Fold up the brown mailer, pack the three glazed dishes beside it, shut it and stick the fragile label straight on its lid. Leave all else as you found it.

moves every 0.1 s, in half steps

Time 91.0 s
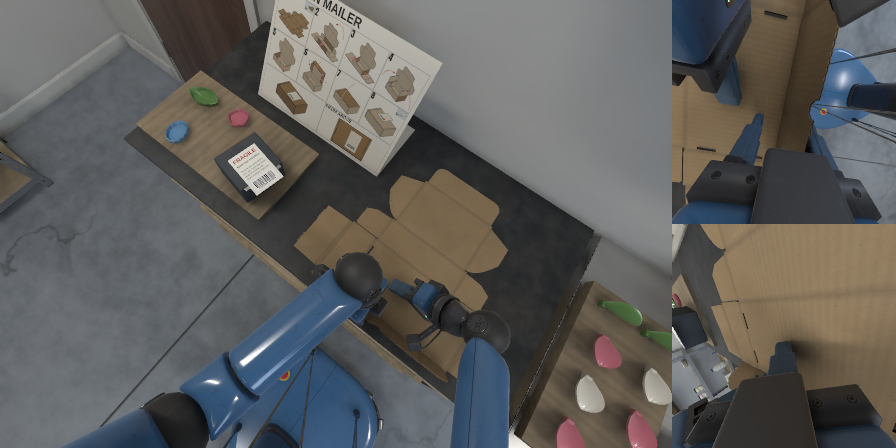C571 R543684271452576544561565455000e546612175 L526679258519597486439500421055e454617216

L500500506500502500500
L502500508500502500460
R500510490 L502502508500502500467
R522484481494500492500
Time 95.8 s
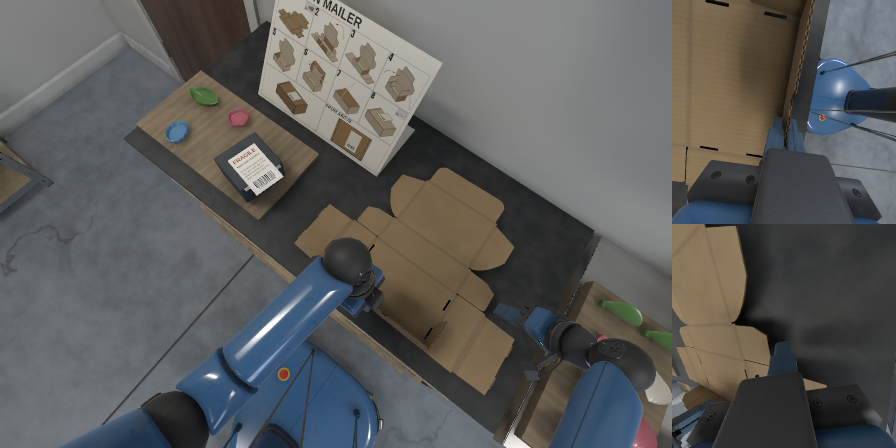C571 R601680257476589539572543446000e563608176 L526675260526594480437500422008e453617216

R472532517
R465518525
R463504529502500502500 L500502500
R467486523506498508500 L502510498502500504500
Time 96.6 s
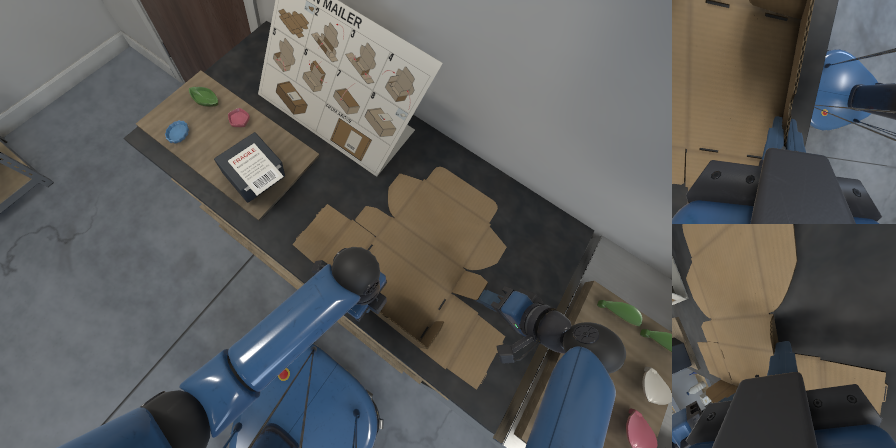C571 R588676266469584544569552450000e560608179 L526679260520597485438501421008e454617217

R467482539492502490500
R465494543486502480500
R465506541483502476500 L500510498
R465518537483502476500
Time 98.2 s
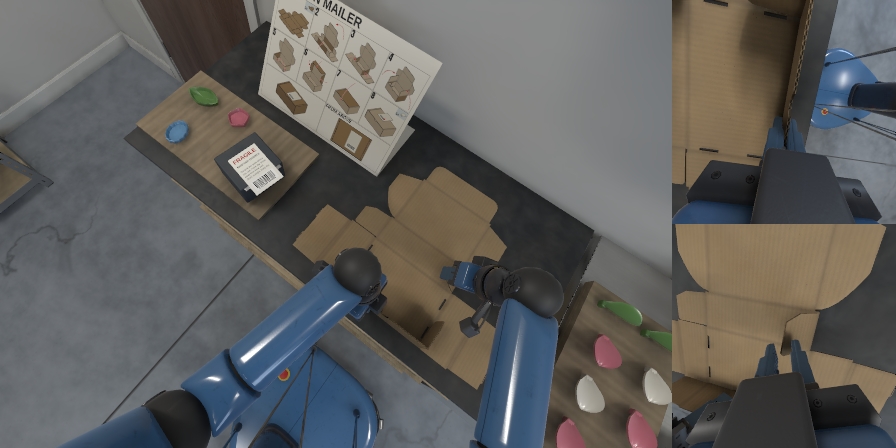C571 R572670274489596526596517476029e550607185 L526679260520597485438501421007e454617217

R469454455502434488500 L500510498500502502500
R463462451502434488500
R459470451502432490500
R457474449502432490500
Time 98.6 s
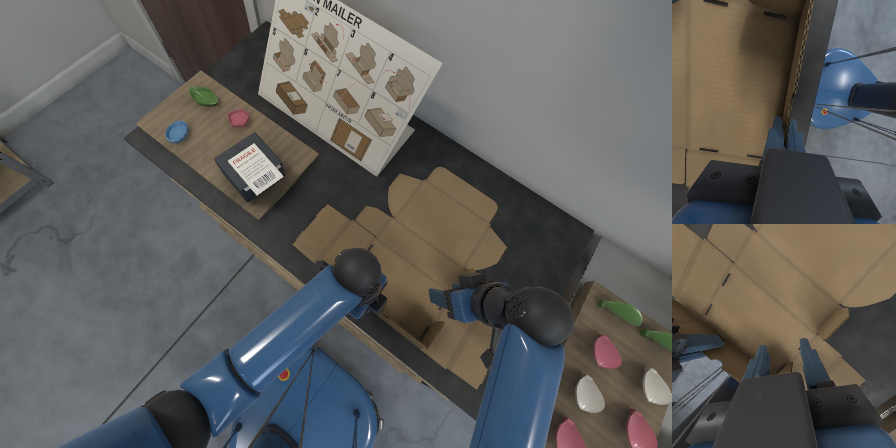C571 R563662263486597522596508527044e546612176 L526679260520597485438501421007e454617217

R451480445504434490500
R441492443504434492500
R431514440502438494500
R429532442502446496500
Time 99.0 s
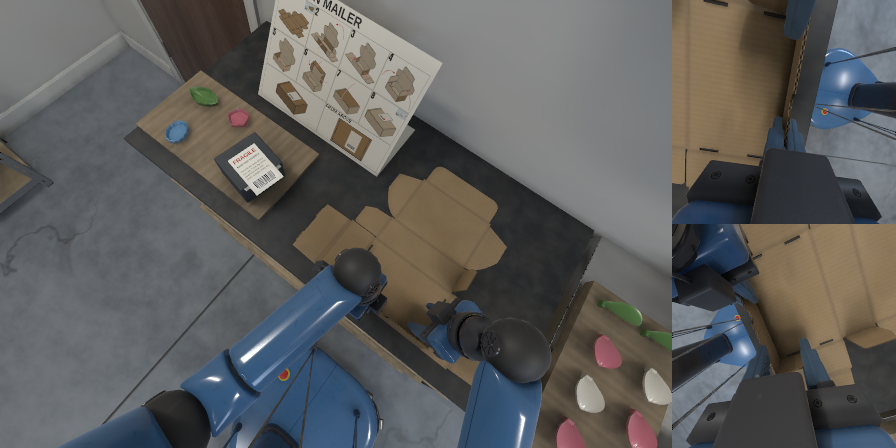C571 R551661252483597518576502565044e541615165 L526679260520597485438501421007e454617217

R445550463502464498500
R464562487500480498500
R478564501
R488560508
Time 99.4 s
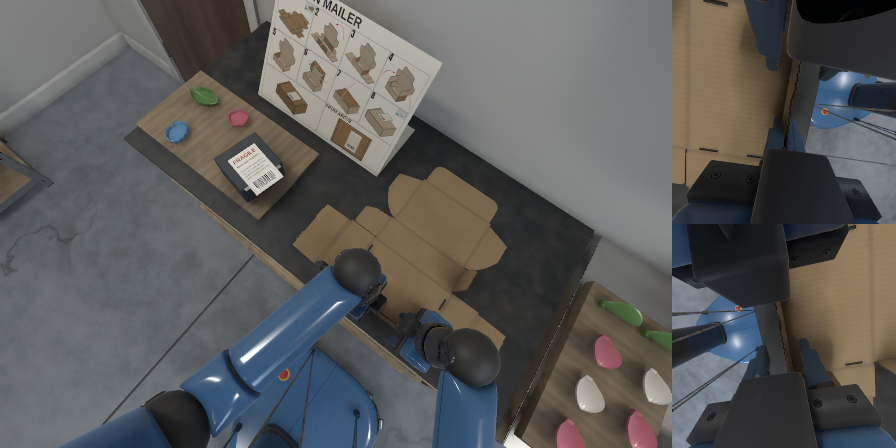C571 R541675247481597515562500578044e538616160 L526679260520597485438501421007e454617217

R496538506
R498516504
R500504502
hold
hold
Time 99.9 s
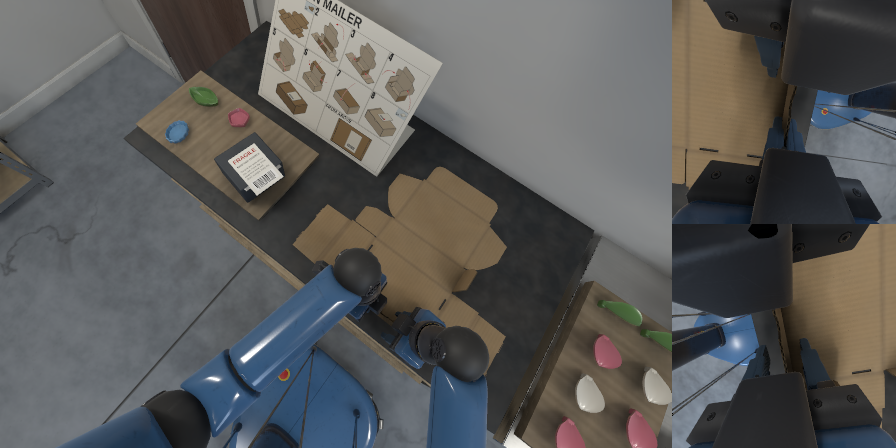C571 R541679248481597515563500578044e538616160 L526679260520597485438501422007e454617217

hold
hold
hold
R504500502
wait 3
R502500502500500500460 L500508498500502502510
R502500504500498500460 L500508498500502502509
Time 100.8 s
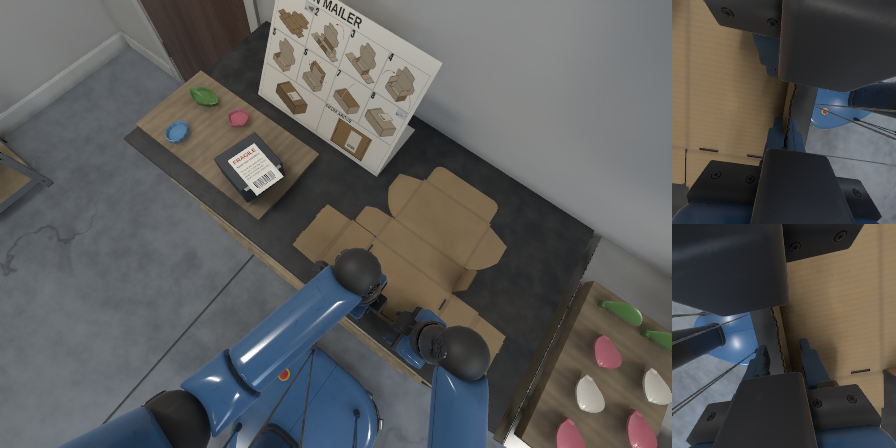C571 R541679248481597515563500578044e538616161 L526679260520597485438501422007e454617217

R502502504500498500460 L500506498
R502502502 L500504498
R502500502500498500460 L500502498
R502500502 L500492500500502502497
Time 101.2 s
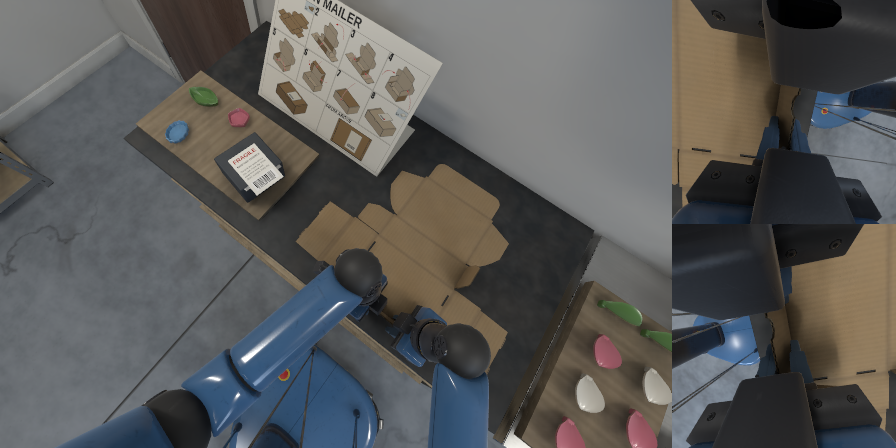C571 R541679248481597515561500579013e538616161 L526679260519597485438501422017e454617217

L492464504
L486436510500496500500
L476434513494480500500
L468450515490464502500
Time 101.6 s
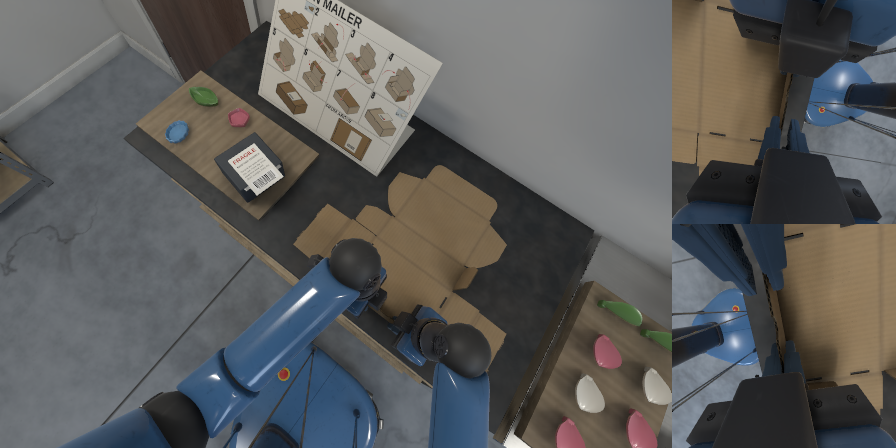C571 R542679249481597515561499579007e538616161 L523668261520597485443499418014e453617216

R500502500 L466472515488450502500
L466488513486442502503
L466496513484442502500
L468496515484442502500
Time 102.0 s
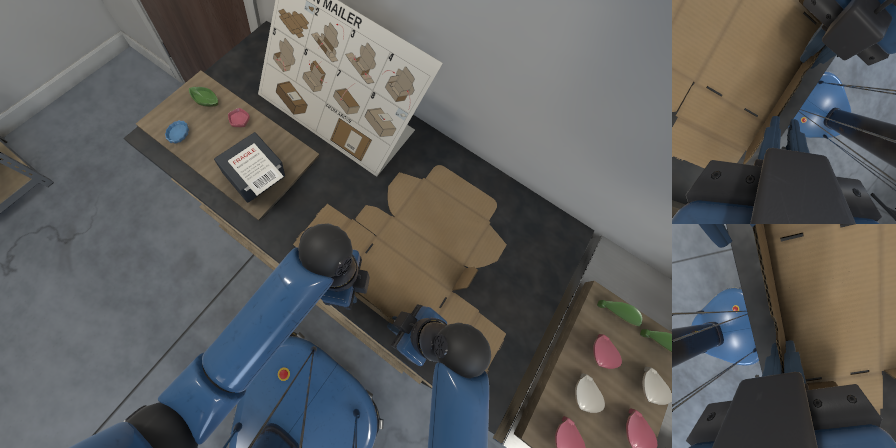C571 R542679249481597515561499579007e538616161 L515664265526595484481489403014e450617213

L468498515484440502500
R500504500 L468498513486442502500
L466498513486442504500
L466496515484442502500
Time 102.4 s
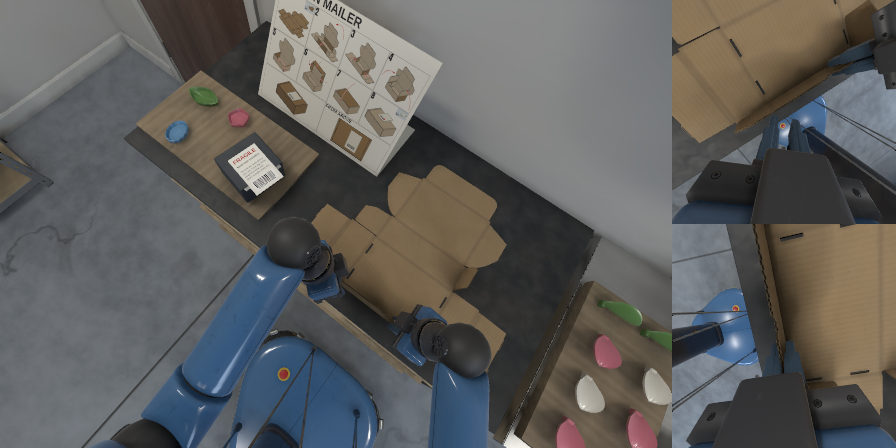C571 R542679249481597515561499579007e538616161 L508663268531594486526477406017e448617209

L466498515484442502500
L468504515486442504500
L472520517488444502500
L474538517488452502500
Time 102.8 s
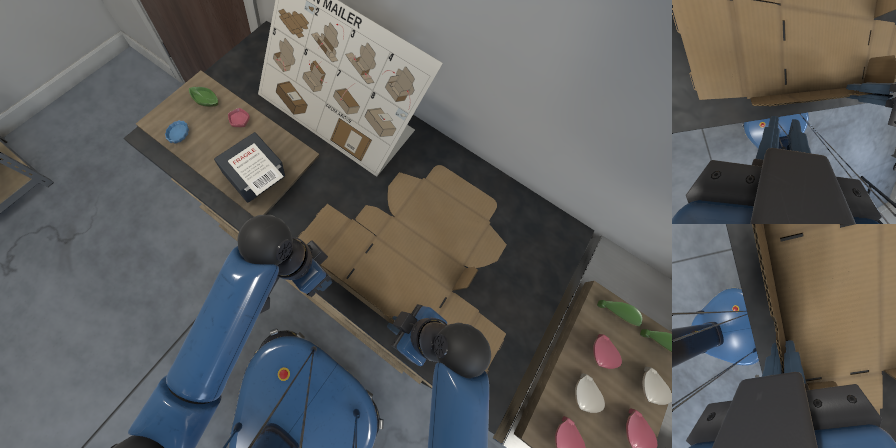C571 R542679249482597515561499579007e538616161 L500665271536593490564468430017e447616204

R500506500 L486558512492472502500
L502570512
L513554530
L523530547502500500500
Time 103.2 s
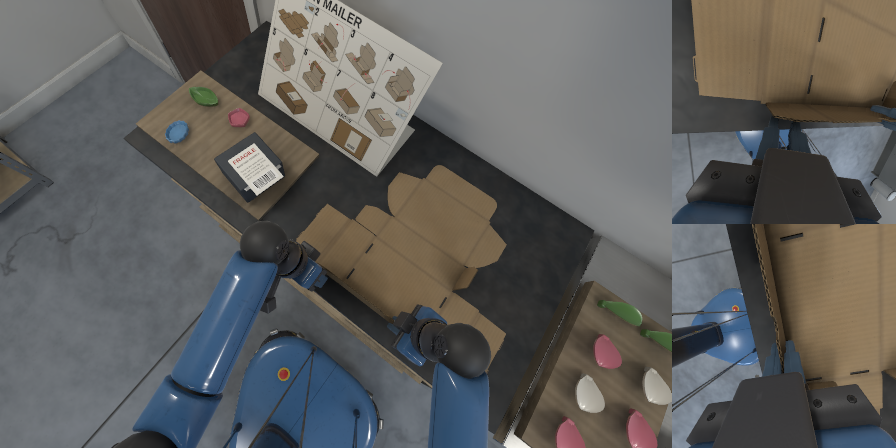C571 R542679249482597515561499579007e538616162 L500678275536593491572466440017e448617207

L535514547
L547506535
L557500521
L564498510500500502500
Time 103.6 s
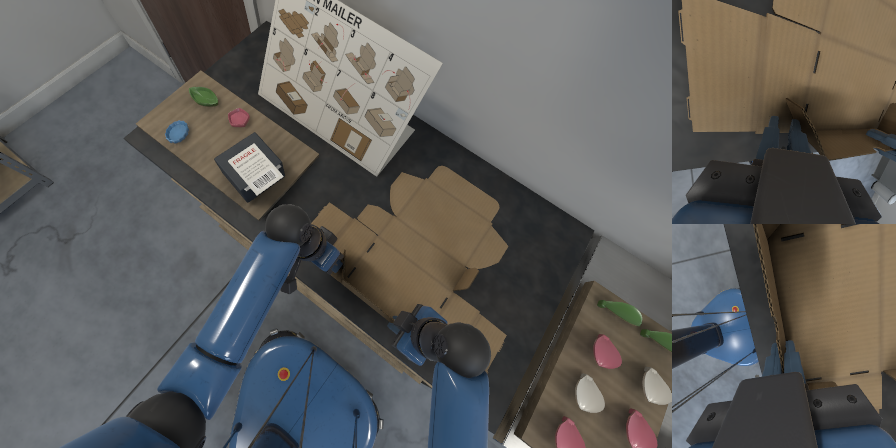C571 R542679249482597515562499579007e538616162 L510680283536593492572466440017e453617217

L564496500498500506500
L558494491496500510500
L545494471494502516500
L529498451494502520500
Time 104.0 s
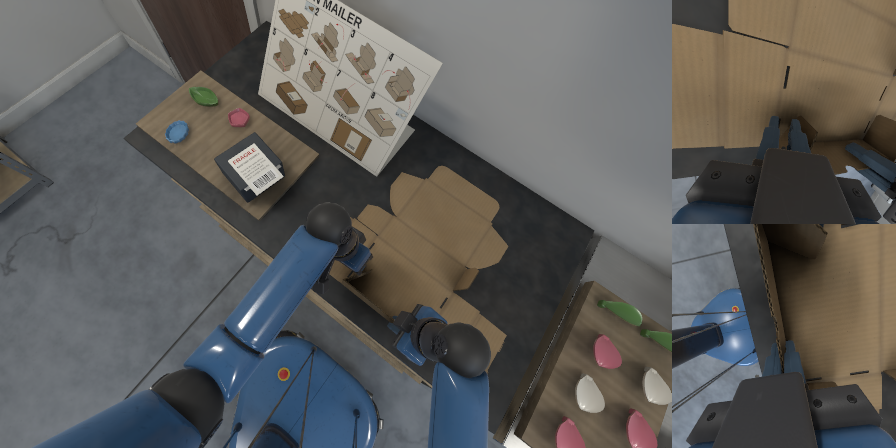C571 R542679249482597515562499579007e538616161 L522679280528595489574471440017e458616223

L516498438494502516500
L506496438494502512500
L503496462
L500500488
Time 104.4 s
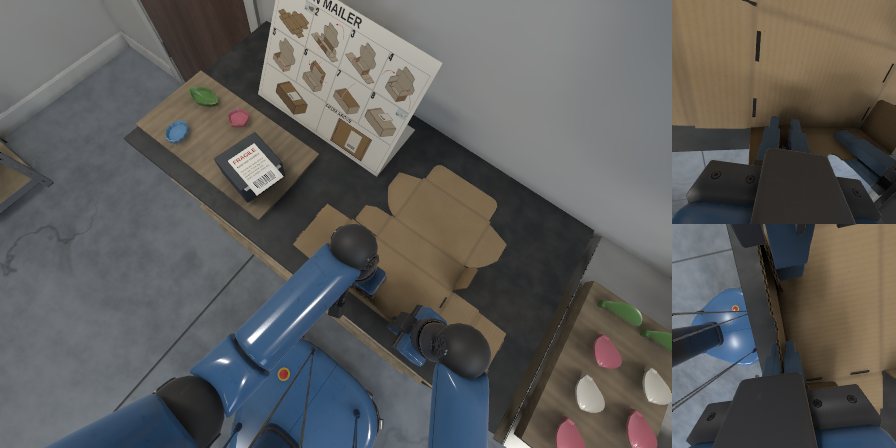C571 R542679249482597515561499579007e538616161 L524678270519597486576476440016e458616221

hold
hold
R500504502 L501480528502500494483
R500502500 L501456556504498486500
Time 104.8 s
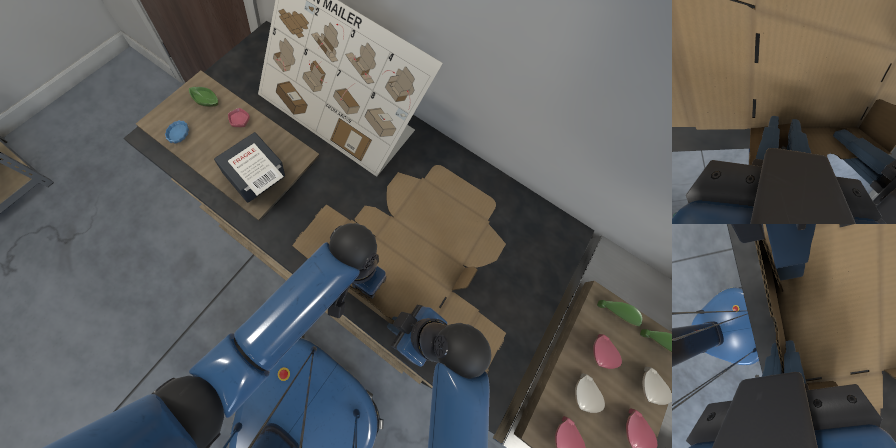C571 R542679249481597515561499579007e538616161 L525676271521597486576475440017e458616221

L484440568506498480500
R500500500500502502500 L468440569507498478500
R500498500502502504500 L472462575502498482500
R500494500504500506500 L484488584498500488500
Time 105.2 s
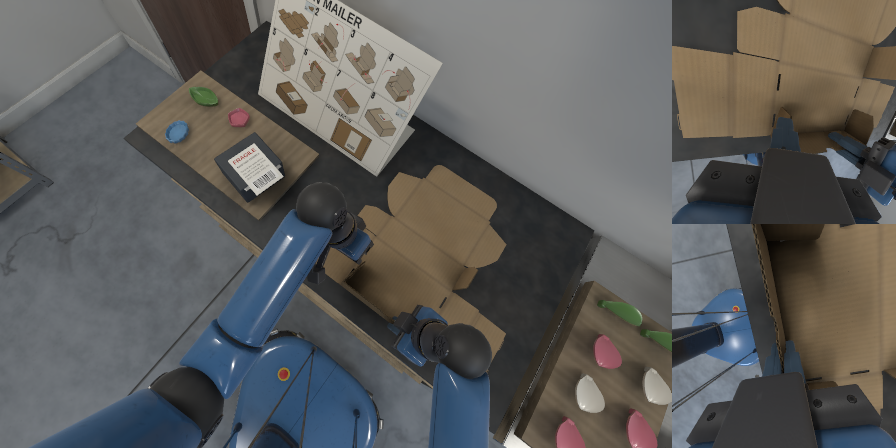C571 R542679249481597516561499579007e538616161 L520665287535593490573466440000e458616225

R502494498504500508500 L492500588496500490500
R504494500504500508500 L494502590494500490500
R502494500504500508500 L496510590496500492500
R500494500506502508500 L500520586498500494500
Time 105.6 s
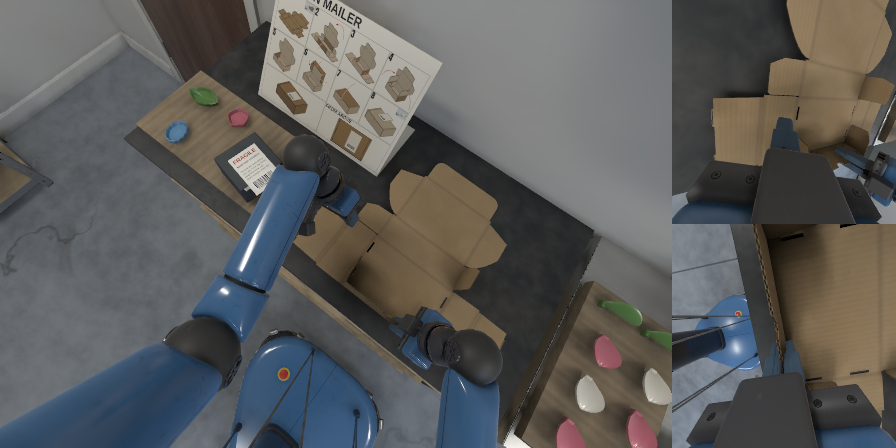C571 R542677248476595519561500579007e539616160 L518666307542590486569458441000e463612241

R500494498506502508500 L506532580
R502496496504500508500 L512542568
L513550536
R500498500 L512552506
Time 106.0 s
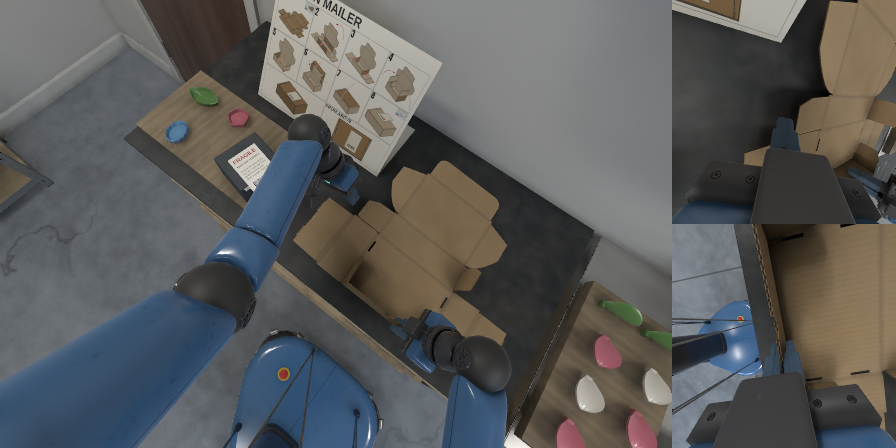C571 R542676248472594522561500579007e539616158 L520675321544589485569457442000e467605257

L518546486
L525532479
L533518473
R500502500500500500500 L535504471498500498500
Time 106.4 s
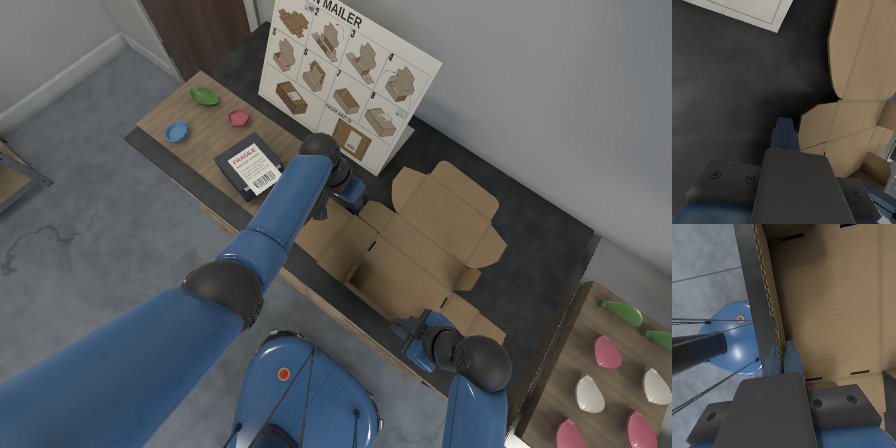C571 R542676248472594522561500579007e539616158 L526683317543589486569457442000e470604256

R498508500496500496500 L529486473494500494500
R496512504494498492500 L521474474490502488500
R494516506492498490500 L521470478490502488500
R494516504492500490500 L522470483492502492500
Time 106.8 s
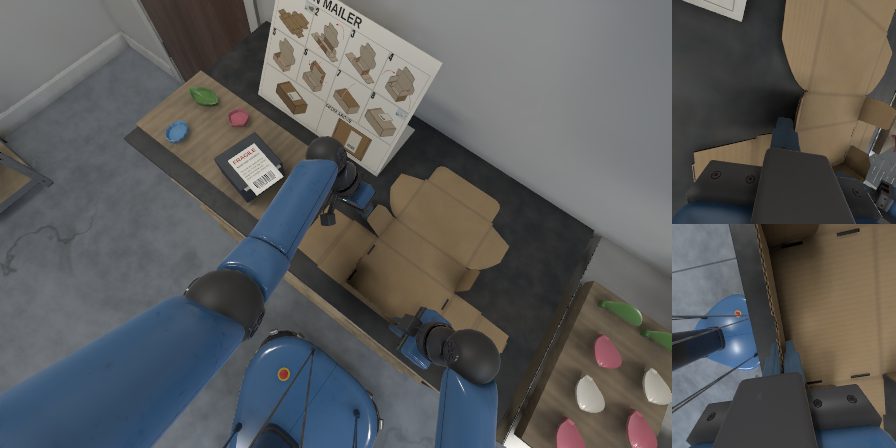C571 R542679249478596518561500579007e538616160 L531678312549585481565449444000e470606254

R498510500494500494500 L535476479500500500500
L545482475510498510500
R500510498496500498500 L549494473516498518500
L549506475519498522500
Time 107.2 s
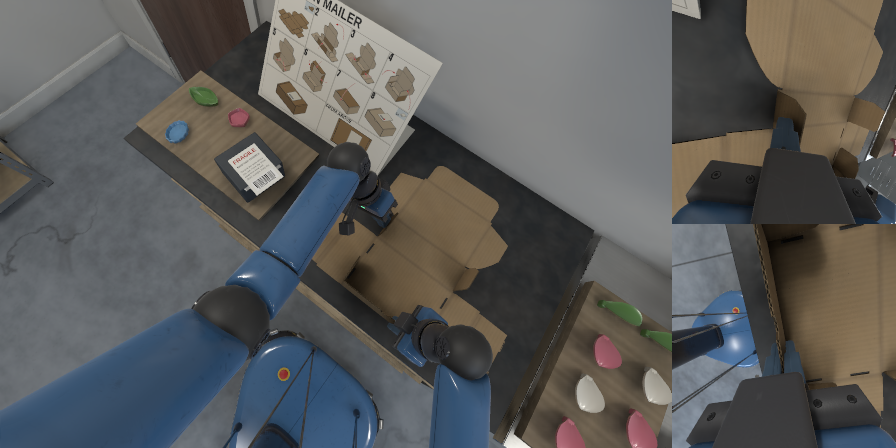C571 R542679249481597516562499579007e538616161 L540674306543589486569457442000e473607248

L547518477519498524500
L541528477517498522500
L530534481510498512500
L518532488504498504500
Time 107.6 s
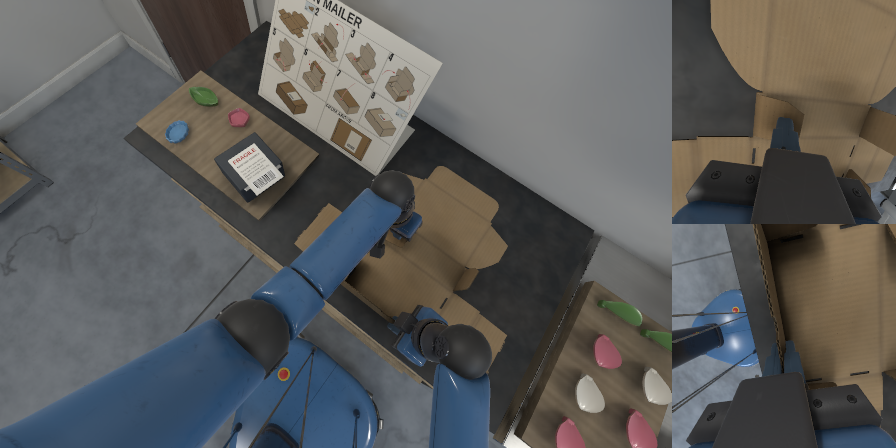C571 R542679249481597516562499579007e538616161 L549680301529596498575476438000e479607245

L508520494
L504510498
hold
hold
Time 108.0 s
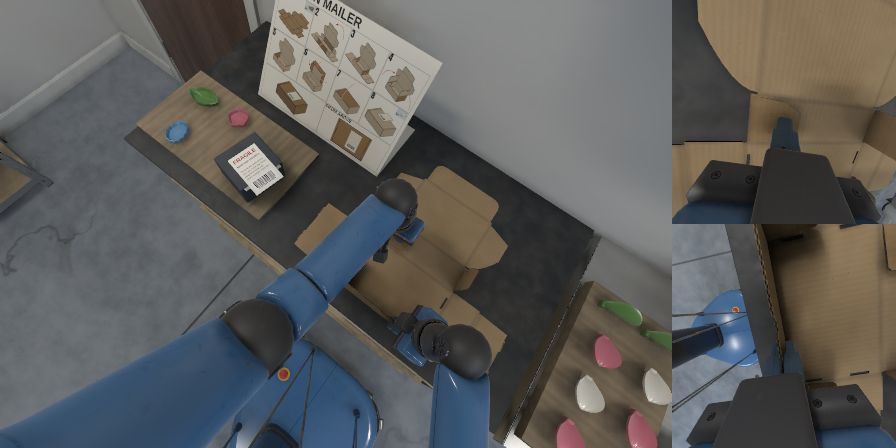C571 R542679249481597516562499579007e538616161 L550682300529596499575477439000e480607245

L498486506506524504526
L492470514514548508500
L494466520516556508500
L495470522514556508500
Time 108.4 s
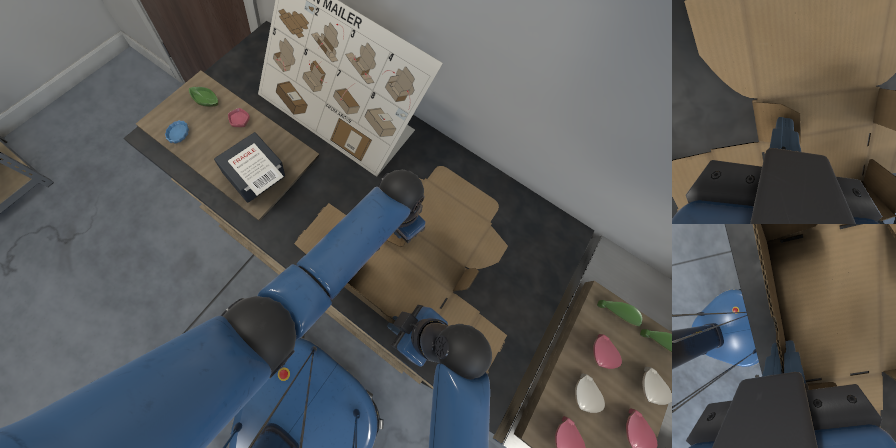C571 R542679249481597516562499579007e538616161 L549677303524597499555486418006e481606246

L501476526514556510500
R500512500 L505484530512556510500
L511488534510556510500
L513490536510556510500
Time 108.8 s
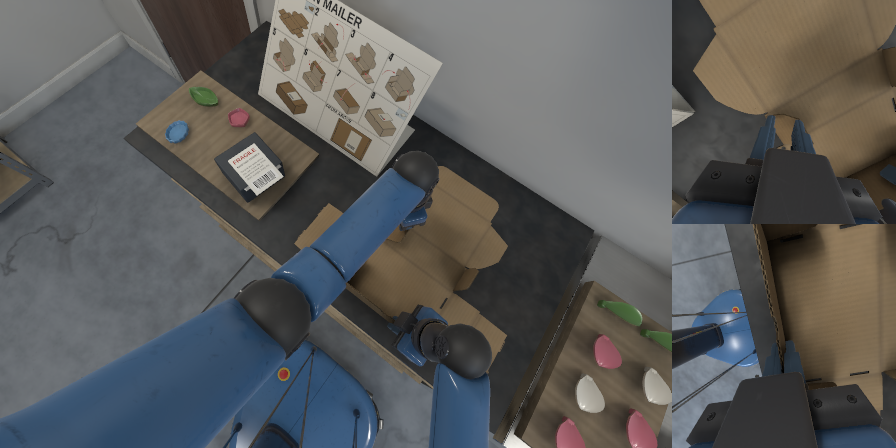C571 R542679249481597516562499579007e538616162 L549673308517598500521496402026e486601252

L513492536512558510500
L511494536512558510500
R498514498 L509496534510556510500
L503502530510556510500
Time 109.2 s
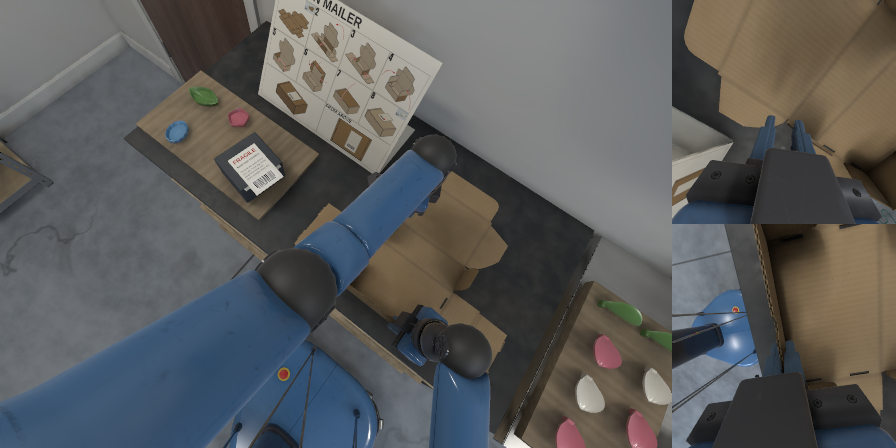C571 R542679249481597516562499579007e538616161 L552671316509600502471505404026e494593259

L491516522510556510500
L482524512508554508500
L480508500504532504500
L480488484502510502500
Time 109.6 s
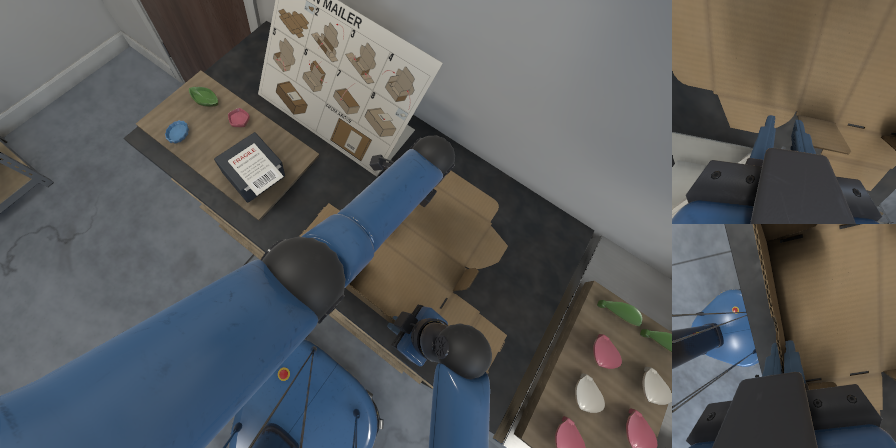C571 R542679249481597516562499579007e538616161 L549674319504600505439507421026e494592260

L481476478
L481474476
L479474473
L477478469
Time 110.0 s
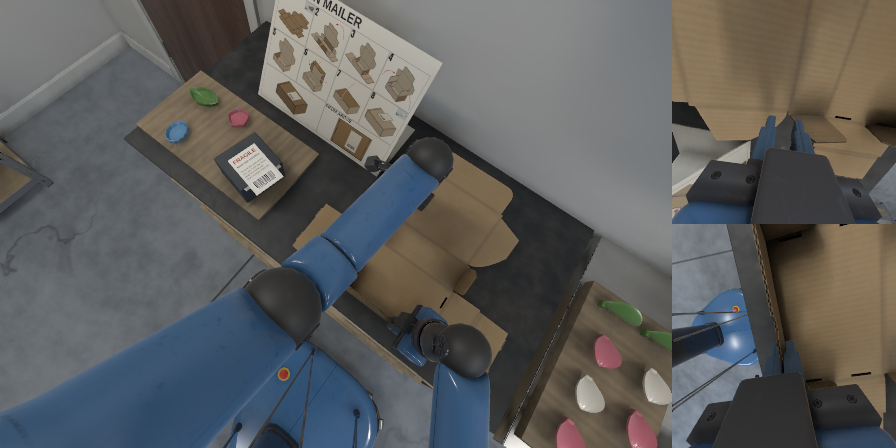C571 R542679249481597515561499579007e538616161 L545667314505600507438508422025e488600253

R500514500 L475486465
L473490465
L471496465
L471500465
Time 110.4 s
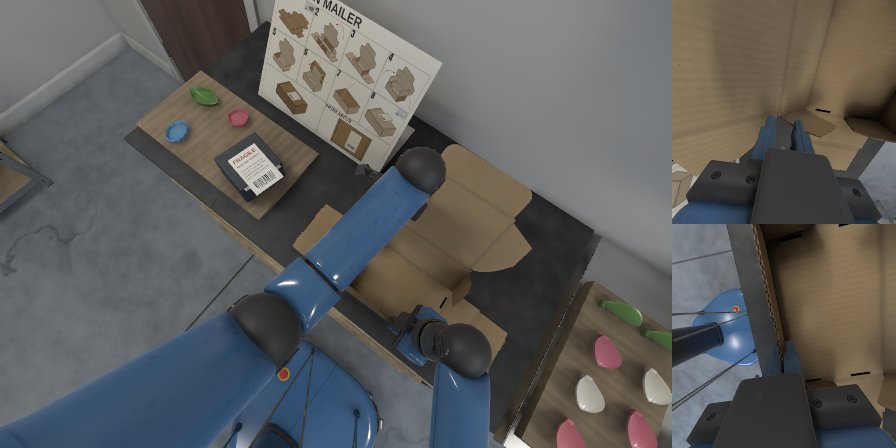C571 R542679249481597515561499579007e538616162 L539664307505600507438508422025e482606246

L473504465
L473506465
L471510465
L469512463
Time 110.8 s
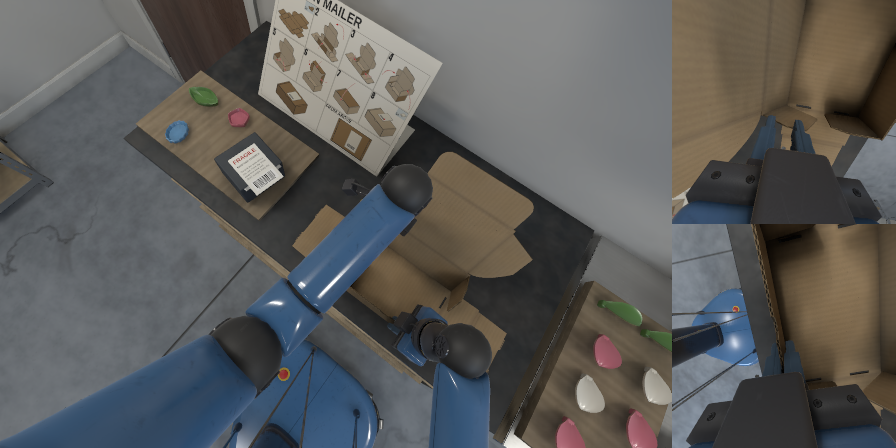C571 R542679249481597515561499579007e538616162 L534664300504600507438508422025e475610239

L469514463
L471514465
L475516469
L477522471
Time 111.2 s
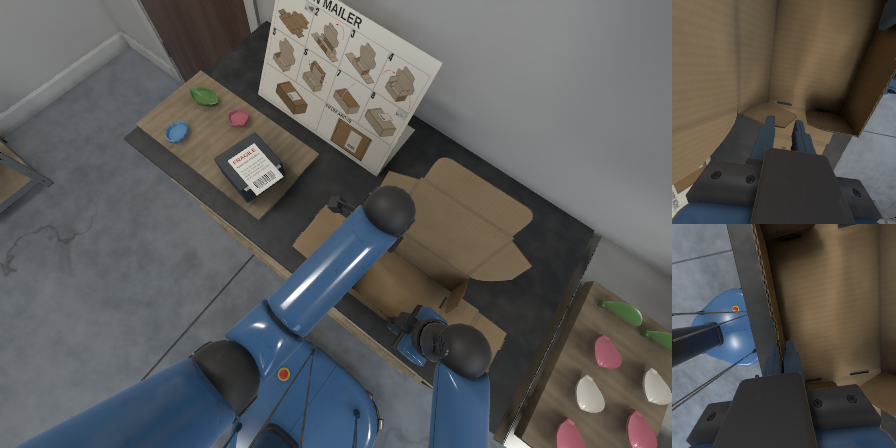C571 R542679249481597515561499579007e538616162 L527666292505600507438508422027e468613232

L481524476
L484524482
L490526490
L496528498
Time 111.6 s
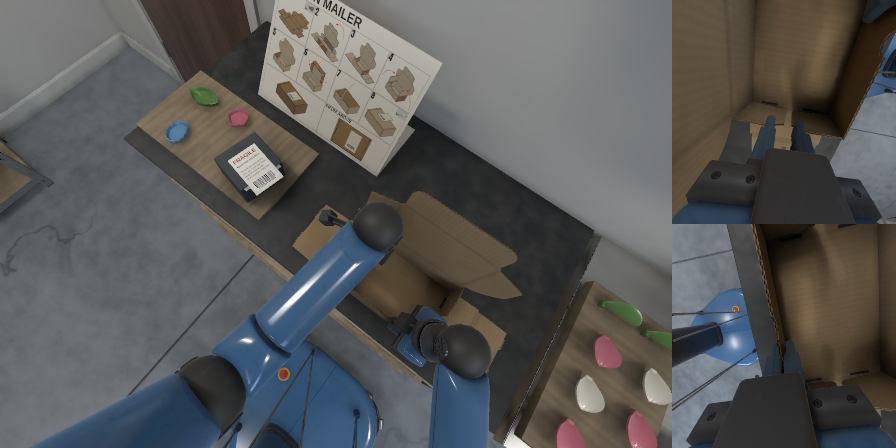C571 R542679249481597516561499579007e538616162 L524669287504600507438508422026e465615228

L500524504
hold
hold
R500510500498502500510 L502520504500498498511
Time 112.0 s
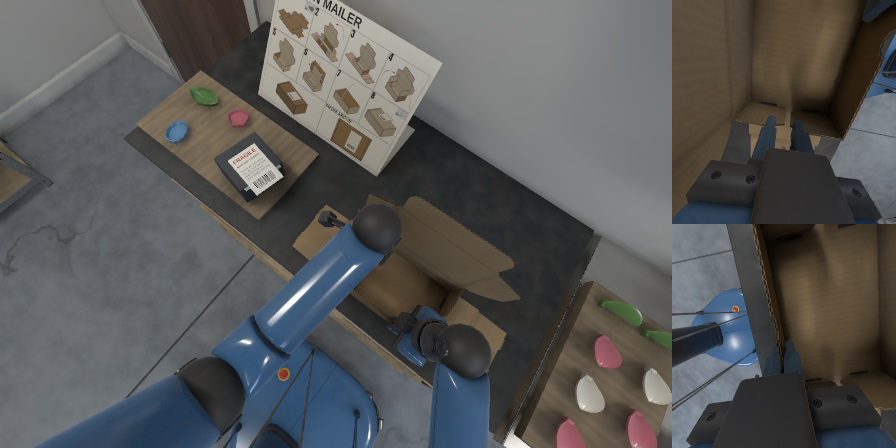C571 R542679249481597516561499579007e538616162 L524670287504600507438508422024e465615228

R500506500498502500509 L502516506502498496500
R500502500 L502514506504500496500
R500492500 L502514506504500496500
R508462498
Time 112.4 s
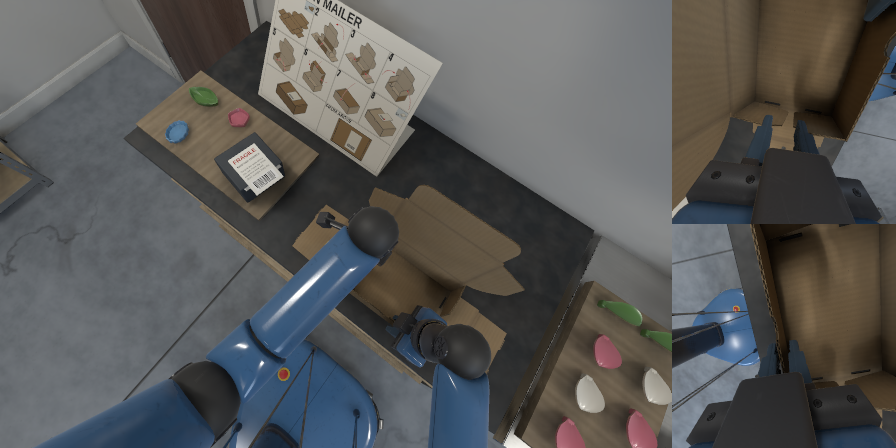C571 R541678248481597515561500579017e538616161 L524669288508599511438514423033e463615226

R518436492498504500500
R534434487496518502500
R548446485494536502500
R556468485490550500500 L502518502498498502500
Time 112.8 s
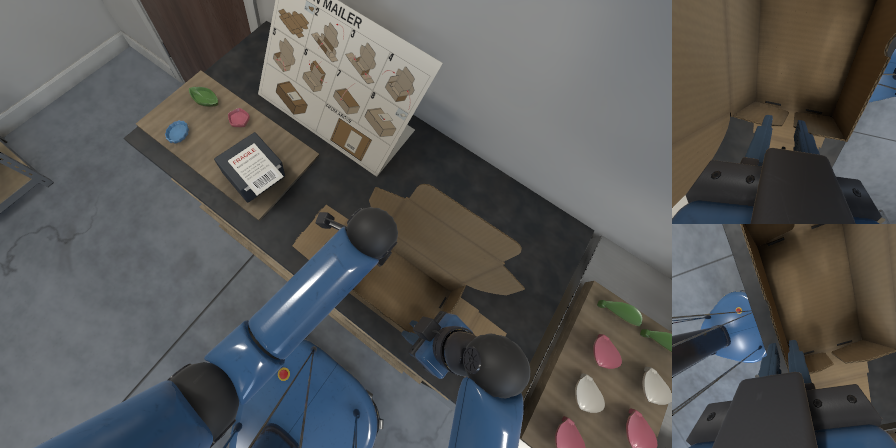C571 R548664245483597516572501569016e539616159 L524669288509599511438514423033e463615226

R560488483488558500500
R562496486488560500500
R562498486488560500500 L500518502
R562496486490560500500
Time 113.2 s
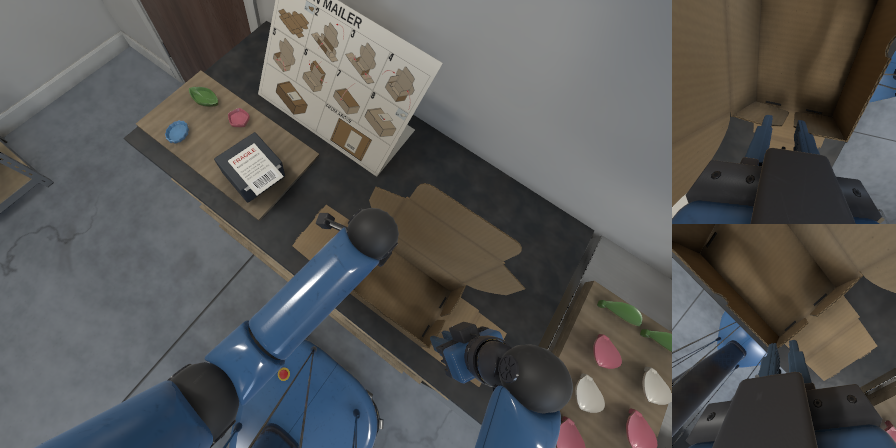C571 R562662241490599514595506530016e540616159 L524669288508599512439514422034e463615225

R562496484490562500500
R562498484488562500500
R564500484488560500500
R571504480488560500500
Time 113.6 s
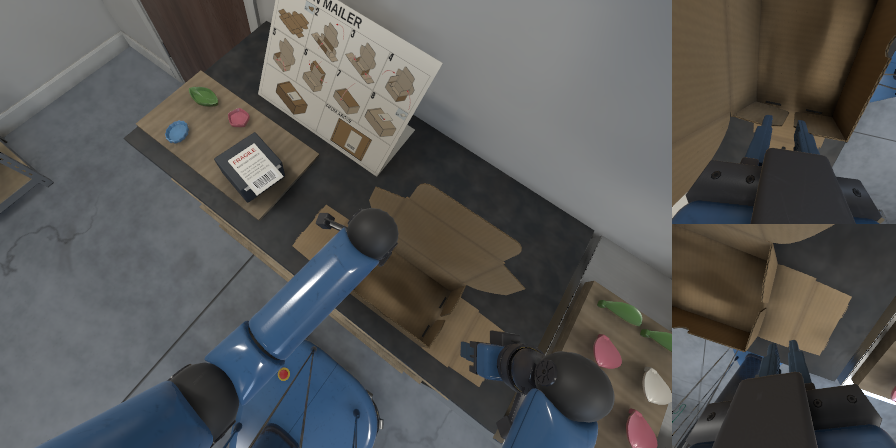C571 R576661236495599509598506482016e543616161 L524669288509599512439515422034e463615225

R577512476488558500500
R581526476492546498500
R581542474494530498500
R577550474496514500500
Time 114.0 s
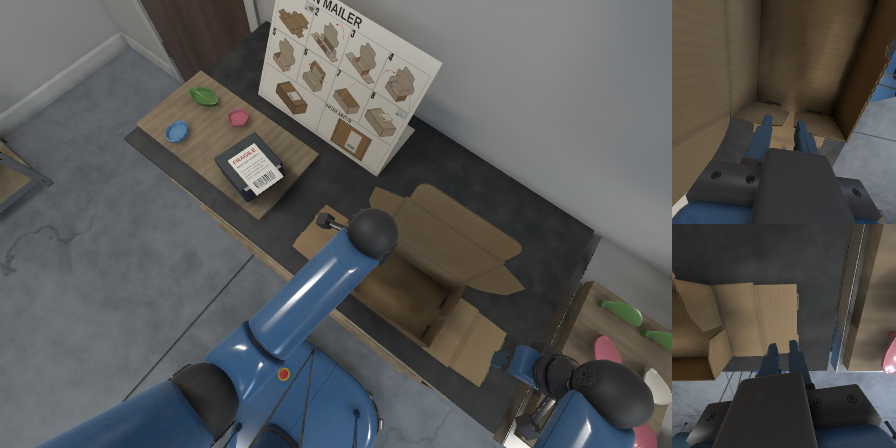C571 R593667230498600504586504448016e547615163 L524669288509599512439515422034e462615225

R567550478
R540534485
R518514496
hold
